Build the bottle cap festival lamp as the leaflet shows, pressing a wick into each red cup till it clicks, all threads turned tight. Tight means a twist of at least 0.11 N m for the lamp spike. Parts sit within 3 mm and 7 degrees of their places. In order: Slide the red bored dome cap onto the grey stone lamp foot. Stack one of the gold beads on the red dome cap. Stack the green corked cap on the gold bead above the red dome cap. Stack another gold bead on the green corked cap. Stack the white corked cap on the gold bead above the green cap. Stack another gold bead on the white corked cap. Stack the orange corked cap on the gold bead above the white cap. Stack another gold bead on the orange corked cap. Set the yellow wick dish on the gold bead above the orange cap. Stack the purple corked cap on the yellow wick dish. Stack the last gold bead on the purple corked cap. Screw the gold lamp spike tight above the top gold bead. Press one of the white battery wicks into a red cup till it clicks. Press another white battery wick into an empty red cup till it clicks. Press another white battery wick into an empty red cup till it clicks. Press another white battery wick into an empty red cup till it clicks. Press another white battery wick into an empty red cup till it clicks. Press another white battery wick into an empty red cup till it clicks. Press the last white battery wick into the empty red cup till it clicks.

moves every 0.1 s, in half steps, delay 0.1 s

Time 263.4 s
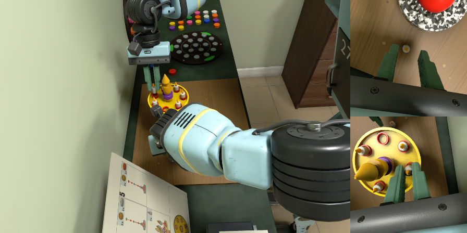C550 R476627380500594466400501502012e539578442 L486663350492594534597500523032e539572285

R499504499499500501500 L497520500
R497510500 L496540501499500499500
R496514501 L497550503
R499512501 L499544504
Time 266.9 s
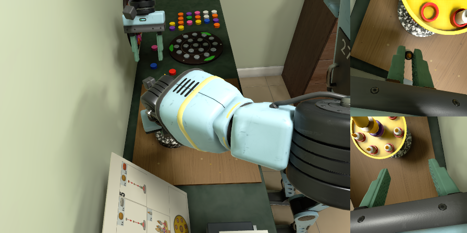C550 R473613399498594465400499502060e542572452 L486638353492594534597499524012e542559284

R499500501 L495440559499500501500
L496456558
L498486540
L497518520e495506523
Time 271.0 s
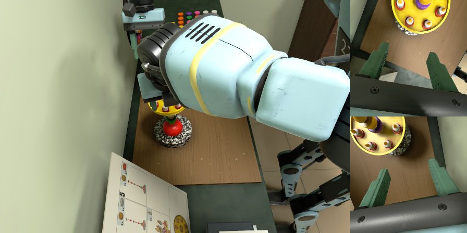C550 R472613400499594465400499502060e542572453 L489614353493594533597500523060e547547282

hold
hold
hold
hold
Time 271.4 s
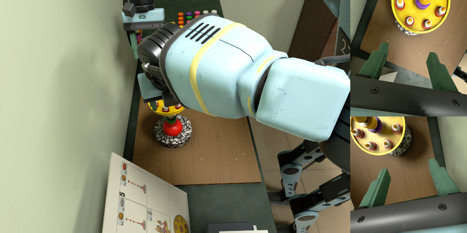C550 R472613400499594465400499502060e542572453 L489614353493594533597499523060e547547282

hold
hold
hold
hold
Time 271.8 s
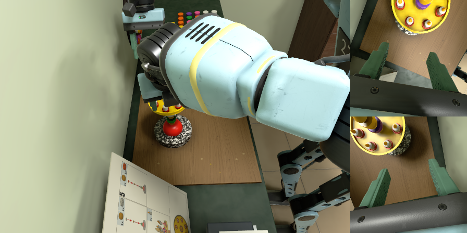C550 R472613400499594465400499502060e542572453 L489614353493594533597499523060e547547282

done
